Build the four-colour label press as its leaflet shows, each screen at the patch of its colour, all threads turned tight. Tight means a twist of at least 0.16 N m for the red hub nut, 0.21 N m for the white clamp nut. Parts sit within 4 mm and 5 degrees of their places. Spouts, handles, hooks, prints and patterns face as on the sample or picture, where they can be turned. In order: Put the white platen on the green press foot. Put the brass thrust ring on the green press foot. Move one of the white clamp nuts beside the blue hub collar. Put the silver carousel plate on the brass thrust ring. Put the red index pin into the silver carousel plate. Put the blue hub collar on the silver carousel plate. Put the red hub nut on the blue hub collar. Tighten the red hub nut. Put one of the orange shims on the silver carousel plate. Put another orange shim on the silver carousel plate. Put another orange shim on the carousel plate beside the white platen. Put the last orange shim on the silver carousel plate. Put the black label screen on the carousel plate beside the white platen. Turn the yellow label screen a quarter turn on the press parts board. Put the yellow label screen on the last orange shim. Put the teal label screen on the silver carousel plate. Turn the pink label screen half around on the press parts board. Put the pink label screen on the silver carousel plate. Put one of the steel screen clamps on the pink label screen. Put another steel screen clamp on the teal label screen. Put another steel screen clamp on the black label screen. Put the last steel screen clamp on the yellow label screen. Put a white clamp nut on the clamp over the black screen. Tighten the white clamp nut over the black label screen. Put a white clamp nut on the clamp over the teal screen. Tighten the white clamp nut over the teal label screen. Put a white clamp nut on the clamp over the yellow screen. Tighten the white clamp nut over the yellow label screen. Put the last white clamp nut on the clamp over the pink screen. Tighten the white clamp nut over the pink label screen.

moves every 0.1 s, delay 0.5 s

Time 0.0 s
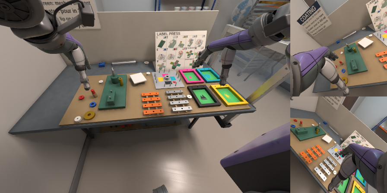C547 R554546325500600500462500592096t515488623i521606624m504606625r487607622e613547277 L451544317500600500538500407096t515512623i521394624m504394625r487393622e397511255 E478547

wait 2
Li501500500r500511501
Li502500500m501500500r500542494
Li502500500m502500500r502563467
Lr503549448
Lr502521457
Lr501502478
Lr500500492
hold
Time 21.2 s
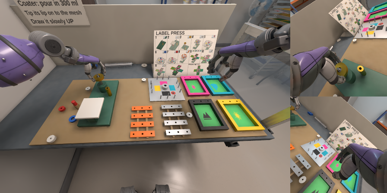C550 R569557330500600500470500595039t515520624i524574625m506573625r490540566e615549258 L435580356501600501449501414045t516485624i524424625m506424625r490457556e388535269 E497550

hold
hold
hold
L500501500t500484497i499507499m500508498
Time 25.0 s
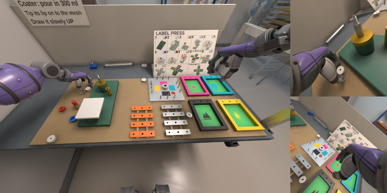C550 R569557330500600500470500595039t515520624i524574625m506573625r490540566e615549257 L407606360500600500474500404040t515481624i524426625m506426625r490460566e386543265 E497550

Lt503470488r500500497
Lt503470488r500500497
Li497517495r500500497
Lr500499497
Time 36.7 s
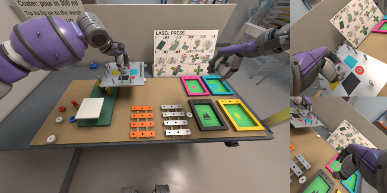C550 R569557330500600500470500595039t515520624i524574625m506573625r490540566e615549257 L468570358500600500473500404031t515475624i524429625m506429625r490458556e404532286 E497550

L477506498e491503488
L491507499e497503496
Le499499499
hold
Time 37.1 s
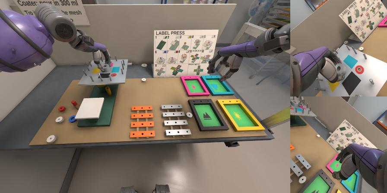C550 R569557330500600500470500595039t515520624i524574625m506573625r490540566e615549257 L446565356500600500473500404031t516476624i524429625m506429625r490457556e392530275 E497550

hold
hold
hold
hold
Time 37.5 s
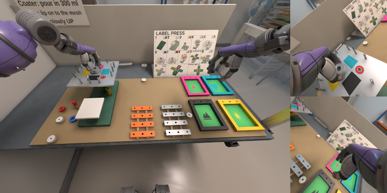C550 R569557330500600500470500595039t515520624i524574625m506573625r490540566e615549257 L435568355500600500473500404031t516476624i524430625m506429625r490457556e388531269 E498550

hold
L501496498
hold
Lt501472491
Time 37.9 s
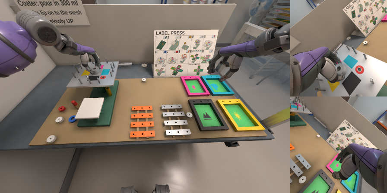C550 R569557330500600500470500595039t515520624i524574625m506573625r490540566e615549257 L435568355500600500473500404031t516476624i524429625m506429625r490457556e388531269 E497550

hold
L500497500
L500498500500501500500
L500500500501502500500
L500504500
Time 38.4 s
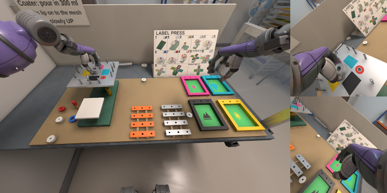C550 R569557330500600500470500595039t515520624i524574625m506573625r490540566e615549257 L435568355500600500473500404031t516476624i524429625m506429625r490457556e388531269 E497550

L500507499
L500508499
L500508499
L500507499
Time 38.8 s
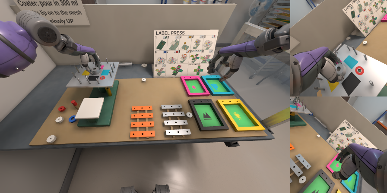C550 R569557330500600500470500595039t515520624i524574625m506573625r490540566e615549257 L435569355500600500472500404031t515476624i524430625m506429625r490457556e388531269 E497550

L500506499
L500503500
L500498500500500500500
hold
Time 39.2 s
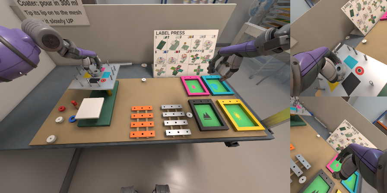C550 R569557330500600500470500595039t515520624i524574625m506573625r490540566e615549257 L435573355500600501472501404031t514476624i524430625m506429625r490457556e387532269 E497550

hold
hold
hold
L501500500500498501500t504472491i498515496
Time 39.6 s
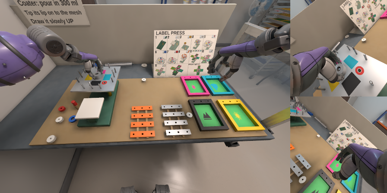C550 R569557330500600500470500595039t515520624i524574625m506573625r490540566e615549257 L435576355500600501472501404031t515476624i524430625m506429625r490457556e387534268 E497550

L501504500501497502500
L501510499500497501500
L501513499500499500500
L501512499
L501507500
L500502500
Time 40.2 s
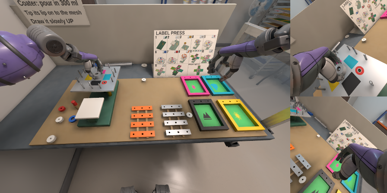C550 R569557330500600500470500595039t515520624i524574625m506573625r490540566e615549257 L435576355500600501472500404031t515476624i524430625m506429625r490457556e387534269 E497550

hold
hold
L500500499t501485496i499508498m500507497
Lt500501500i500501500m500501500
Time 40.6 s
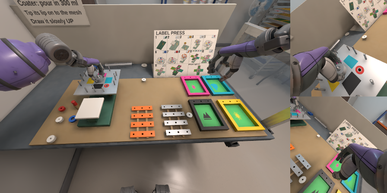C550 R569557330500600500470500595039t515520624i524574625m506573625r490540566e615549257 L435582355498600500475500403031t516476624i524430625m506429625r490457556e388536269 E497550

Li500499500m500499500
Lt500501500i500499500m500499500
Lt500501500i500498500m500498500
Lt500502500i500497500m500497500
Lt500506500i499495500m500494500r500502504
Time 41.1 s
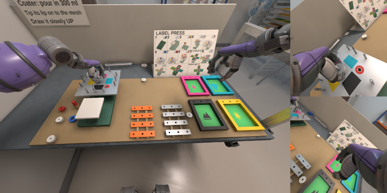C550 R569557330500600500470500595039t515520624i524574625m506573625r490540566e615549257 L435584355499600501474501403032t516476624i524429625m506429625r490457556e388537269 E497550

Li499497500m500496500r500501505
Lt499503500m500499500r500501505
Lr500501505
L500494500r500501505
L500482500
L497473497500498500500t500495500i500506500m500505500
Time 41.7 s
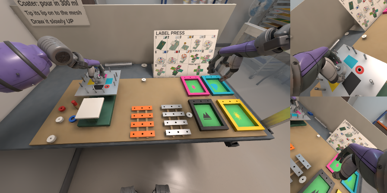C550 R569557330500600500470500595039t515520624i524574625m506573625r490540566e615549258 L435584355499600501474500403041t516481624i524425626m506424626r490458557e388537269 E497550

L492471491500494500500e493486492
L482477482500489500500t500495500m500505500
L472490471500486499500t500498500i500502500m500502500
L464503464500483499500t501490498i500506498m500505498r500500499
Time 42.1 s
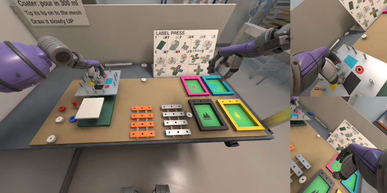C550 R569557330500600500470500595039t515520624i524574625m506573625r490540566e615549258 L435583355498600501475500403046t515484624i523423626m506423626r490459564e388537269 E497550

L462513461499482499500t500499500i500501500m500501500r500501500
L464518463499483500500i500499500
L466522464499484500500t499503501
L471523469500486499500
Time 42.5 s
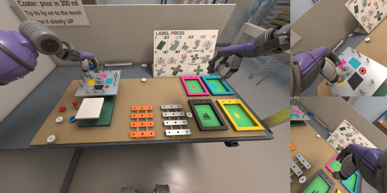C550 R569557330500600500470500595039t515520624i524574625m506573625r490540566e615549257 L431572351498600501483500402036t515479624i523429626m506428626r490459566e385532266 E498550

L478522476500488499500
L486520486499492500500
L494519495
L498515499
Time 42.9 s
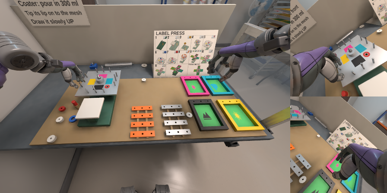C550 R569557330500600500470500595039t515520624i524574625m506573625r490540566e615549257 L416576336499600501508501400030t515476624i524431625m506430625r490460565e376532248 E498550

L500508500
hold
hold
hold
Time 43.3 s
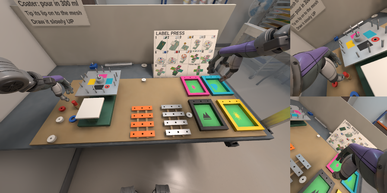C550 R569557330500600500470500595039t515520624i524574625m506573625r490540566e615549258 L407585326500600500525500403032t515477625i524430625m506430625r490460566e373531237 E498550

hold
hold
hold
L499499501
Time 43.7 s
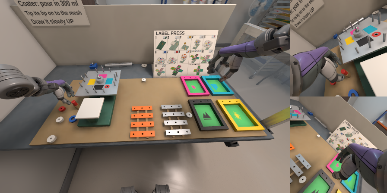C550 R569557330500600500470500595039t515520624i524574625m506573625r490540566e615549257 L406589325500600500525500403032t515477625i524430625m506430625r490460566e373532237 E497550

hold
L500500500
hold
L500502500
L500508500
L501514500
L501516500
L500514500t500496500i500502500m500503500
L500511500t500491500i500508500m500509500
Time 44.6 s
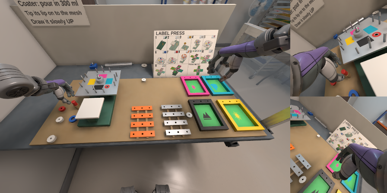C550 R569557330500600500470500595039t515520624i524574625m506573625r490540566e615549257 L406589325500600500525500403032t515477625i524430625m506430625r490460566e373532237 E497550

L500509500501500500500t500493500i500507500m500506500
L500506500t501493498i500503499m500503498
Lt500499500i500501500m500502500
Lt500497500i500504500m500504500
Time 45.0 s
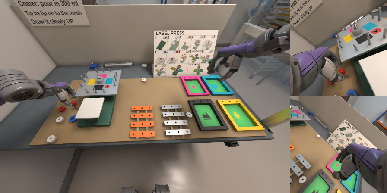C550 R569557330500600500470500595039t515520624i524574625m506573625r490540566e615549257 L406594325500600500525500403032t515477625i524430625m506430625r490460566e374533237 E497550

Li500503501
Lt500496500i500504500m500505500
Lt500495498i500502499m500502499
Lt501486495i499506497m500505497r500499498
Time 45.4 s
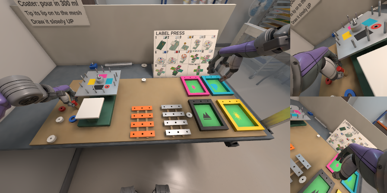C550 R569557330500600500470500595039t515520624i524574625m506573625r490540566e615549257 L406598325500600500525500403016t515468624i523437625m506437625r490460566e374534238 E497550

Lt502478491i498509496m500508495r500500497
Li498510496m500509495
Lt502481493r500500497
Li498511497m499510496r500500497
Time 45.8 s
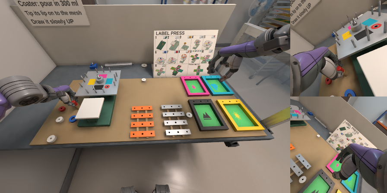C550 R569557330500600500470500595039t515520624i524574625m506573625r490540566e615549257 L406598325500600501525501403012t515467625i524439626m506440625r490460566e374534238 E497550

hold
Lr500499497
hold
L500498500
